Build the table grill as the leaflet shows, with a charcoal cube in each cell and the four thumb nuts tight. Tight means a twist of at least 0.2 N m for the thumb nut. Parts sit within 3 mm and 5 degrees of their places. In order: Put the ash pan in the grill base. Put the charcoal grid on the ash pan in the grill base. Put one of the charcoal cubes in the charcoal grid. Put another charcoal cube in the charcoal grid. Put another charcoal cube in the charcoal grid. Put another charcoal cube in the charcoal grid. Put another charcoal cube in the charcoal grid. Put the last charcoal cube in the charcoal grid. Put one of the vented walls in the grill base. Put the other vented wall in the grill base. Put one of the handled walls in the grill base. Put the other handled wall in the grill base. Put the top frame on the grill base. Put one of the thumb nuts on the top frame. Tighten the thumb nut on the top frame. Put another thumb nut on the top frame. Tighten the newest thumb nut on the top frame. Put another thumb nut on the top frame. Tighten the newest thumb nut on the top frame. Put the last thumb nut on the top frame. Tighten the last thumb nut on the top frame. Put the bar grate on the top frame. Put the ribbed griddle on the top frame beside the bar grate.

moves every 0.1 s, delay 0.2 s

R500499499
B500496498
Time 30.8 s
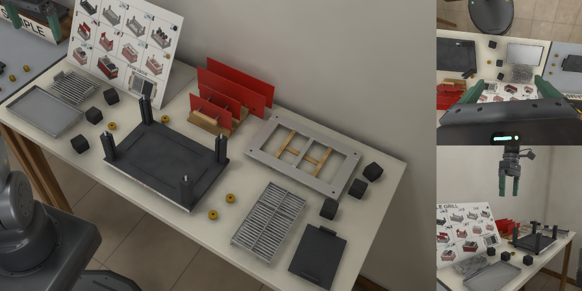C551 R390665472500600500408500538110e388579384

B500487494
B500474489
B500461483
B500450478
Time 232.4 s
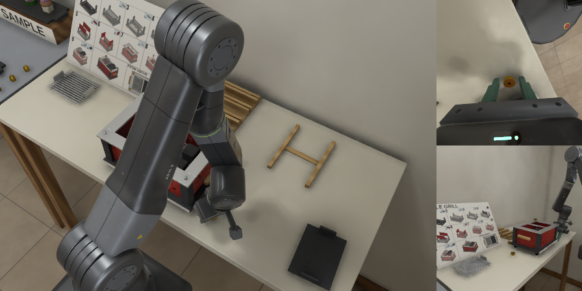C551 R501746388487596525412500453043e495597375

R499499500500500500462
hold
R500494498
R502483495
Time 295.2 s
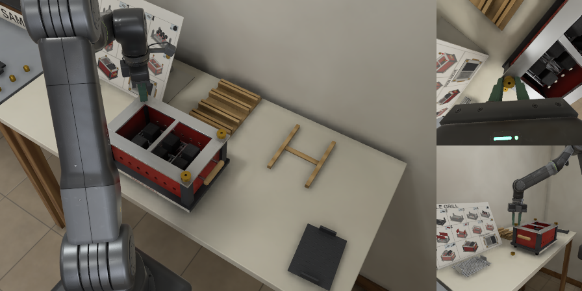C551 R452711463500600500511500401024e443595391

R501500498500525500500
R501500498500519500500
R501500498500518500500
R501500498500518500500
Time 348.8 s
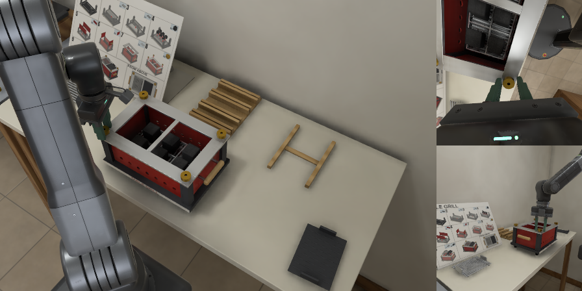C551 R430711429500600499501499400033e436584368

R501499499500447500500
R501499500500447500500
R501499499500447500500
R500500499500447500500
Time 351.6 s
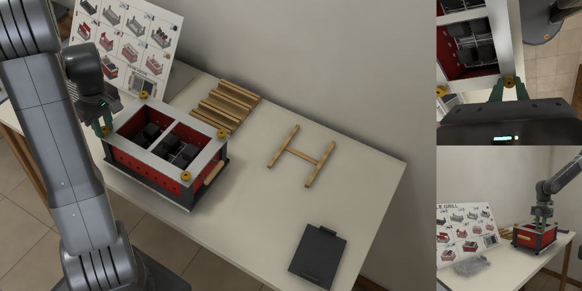C551 R430712430500600500426500433025e436584368

R501500497500551500500
R501500497500538500500
R501500497499525500500
R501500497499519500500
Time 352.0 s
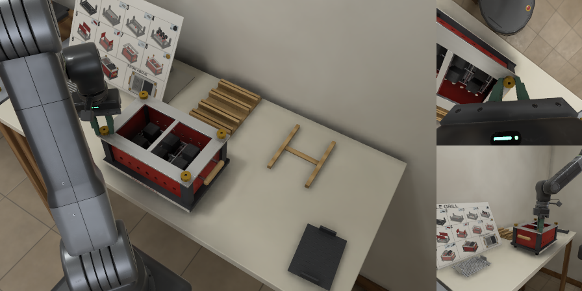C551 R430712430500600501400500503025e436584368

R501500497499518500500
R500500497500517500500
R500500497500520500500
R500500497499532500500
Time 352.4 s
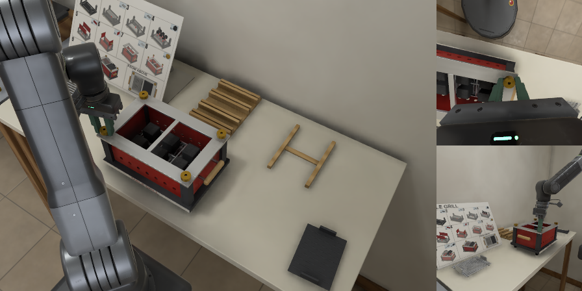C551 R430712430500600500404500529025e436584368

R500500497499545501500
R500500497500552501500
R500500497500553500500
R500500498500553500500
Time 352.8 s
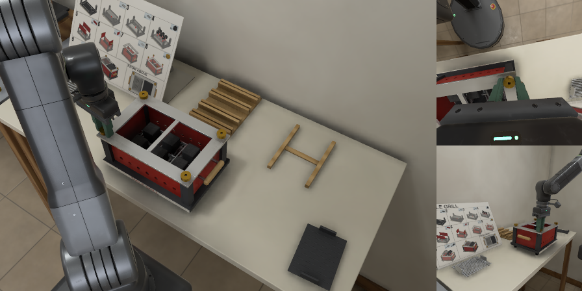C551 R431712430500600500435500576025e436584368

R500499498500553500500
R500499498500553500500
R500499498500553500500
R500499498500553500500
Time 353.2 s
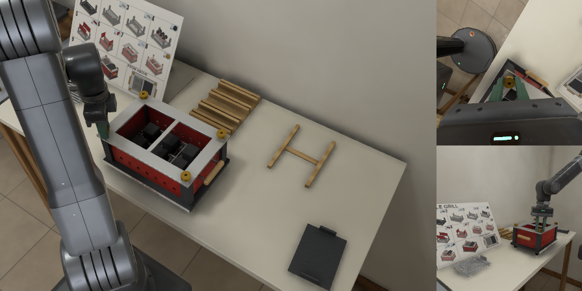C551 R431712430500600500509500600025e436584368

R500499498500551500500
R500499499500540500500
R500499499500526500500
R500499499500513500500
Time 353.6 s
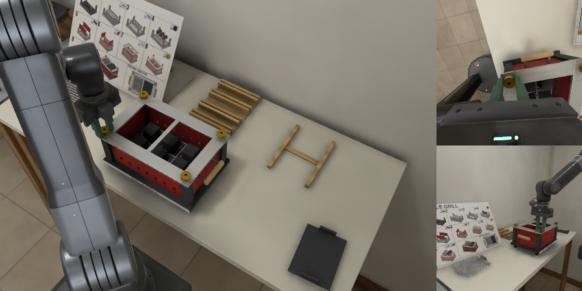C551 R430712429500600500575500566025e436584368

hold
R500499499501501500500
hold
R500499499500500500500
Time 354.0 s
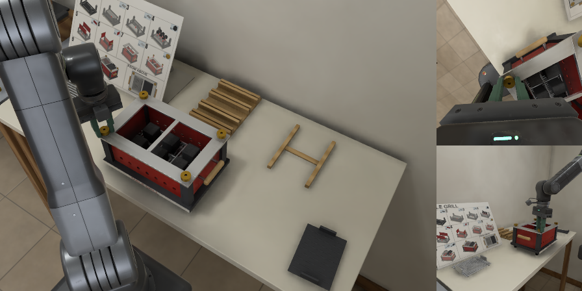C551 R430712429500600500586500552025e436584368

hold
hold
R500499499500491500510
R500499499500480500508
R500499499500465500500
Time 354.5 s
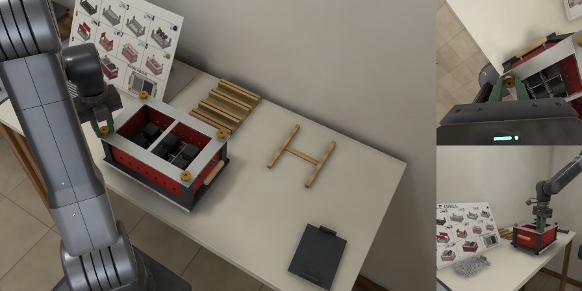C551 R430712429500600500583500556025e436584368

R500499499500453500500
R501500499500448500500
R501500499500447500500
R501500499500447500500
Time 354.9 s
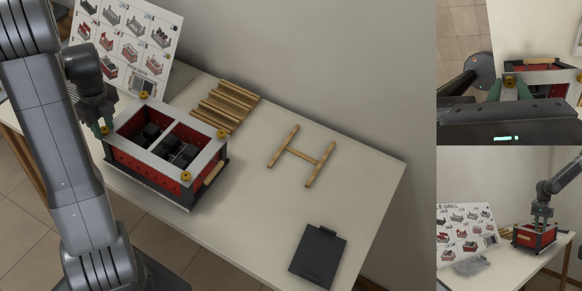C551 R430712429500600500543500590033e436584368

R501499499500447500500
R501499499500447500500
R501499499500447500500
R500500499500447500500
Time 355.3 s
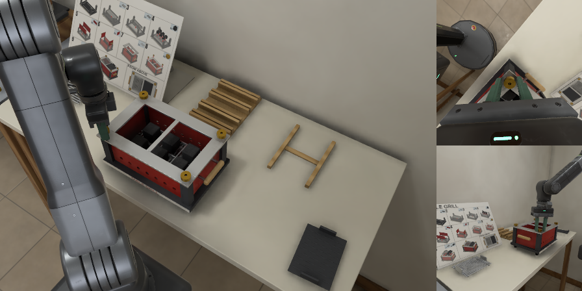C551 R430712429500600501456500590033e436584368

R500500499499447500500
R501500499499447500500
R501499499500447500500
R501499499500447500500
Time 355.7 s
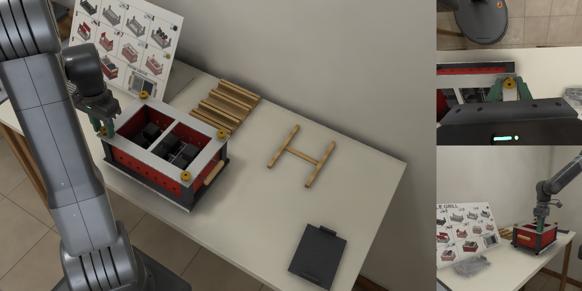C551 R430712429500600500405500531033e436584368

R500499499500447500500
R500500499500447500500
R501500499500447500500
R501500499500447500500
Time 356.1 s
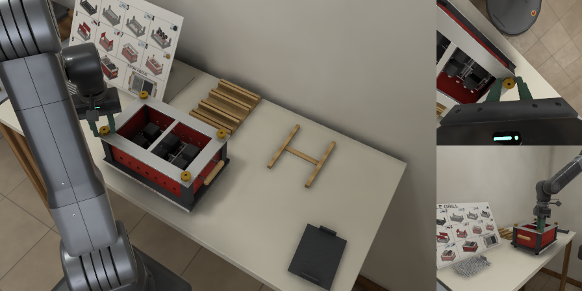C551 R430712429500600500411500454033e436584368

R501499500500447500500
R501499499500447500500
R501499499500447500500
R500500499500447500500
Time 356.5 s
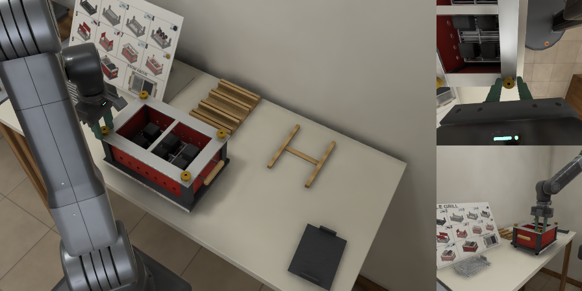C551 R430712429500600500471500404033e436584368

R500500499500447500500
R501499499500447500500
R501499499500447500500
R501500499500447500500
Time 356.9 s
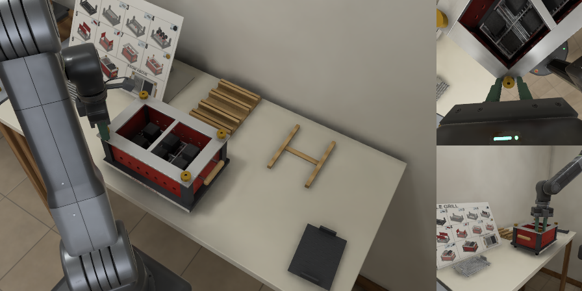C551 R430712429501600500549499413033e436584368

R501500500500447500500
R501499500500447500500
R501499499500449501500
R500499499500460501500
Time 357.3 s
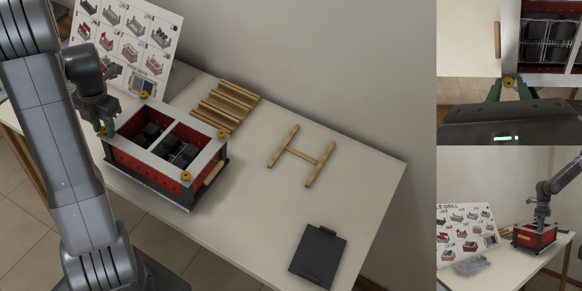C551 R430712429501600500596499474033e436584368

R500500499500474500500
R500500499500487500500
hold
R501499499500499500500
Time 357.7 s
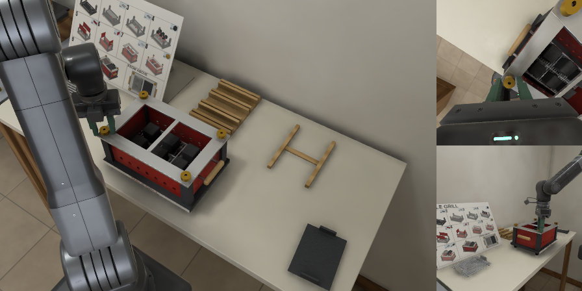C551 R430712429500600500599500517033e436584368

hold
hold
R501499499500509500467
R501500499500520500500
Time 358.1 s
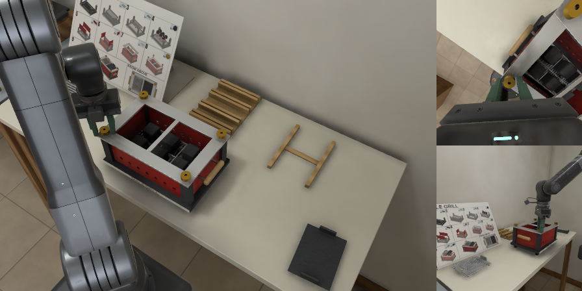C551 R430712429500600500598500518033e436584368

R501500499500535500500
R501500499500547500500
R501500499500552500500
R501500499500553500500
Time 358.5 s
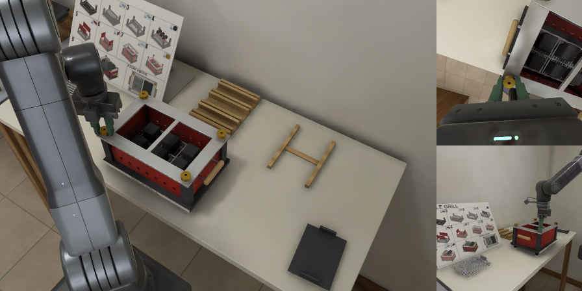C551 R430712429500600500595500469025e436584368

R501500499500553500500
R501500499500553500500
R502500499500553500500
R502500499500553500500
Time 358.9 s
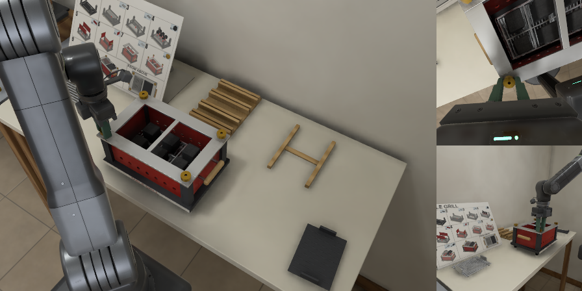C551 R430712429500600500545500411025e436584368

R502500498500553499500
R502500498500553499500
R502500498500553500500
R502500498500553500500
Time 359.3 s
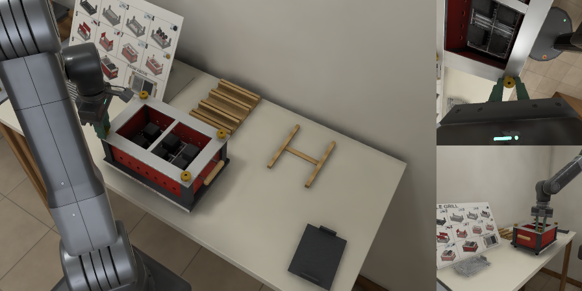C551 R430712430500600500467500406025e436584368

R502500497500553500500
R502500497499553500500
R501500497499553500500
R501500497499553500500
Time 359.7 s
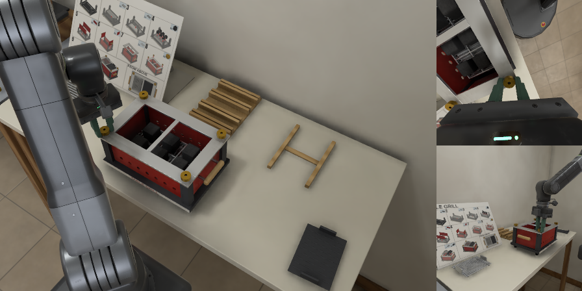C551 R430712430500600501410500457025e436584368

R501500497499553500500
R501500497499554500500
R501500497499554500500
R500500497500553500500
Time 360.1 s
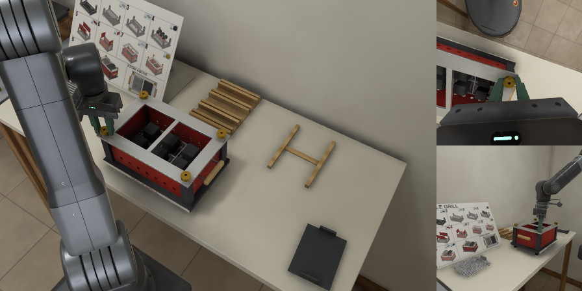C551 R430712430500600500407500536025e436584368

R500500497500553500500
R500500497500553500500
R500500497500553501500
R500499498500553501500
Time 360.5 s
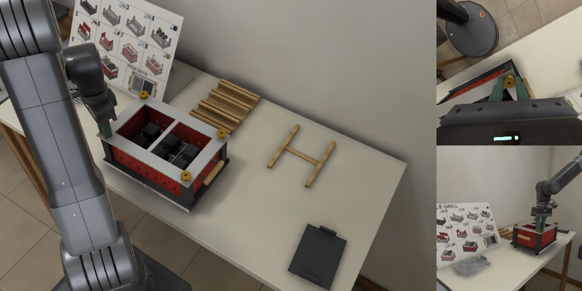C551 R431712430500600500460500592025e436584368

R500499498500553500500
R500499498500553500500
R500499498500553500500
R500499498500551500500
